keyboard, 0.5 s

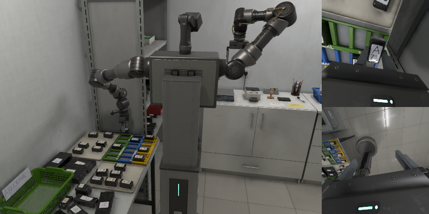R 476 341 1620, 0 100 0, 99 0 -16, 110. L -283 896 1776, 0 100 0, 20 0 98, 37. Base. Camera 1729, 0 37 93, 100 1 0

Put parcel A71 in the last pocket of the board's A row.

L> f34 x3
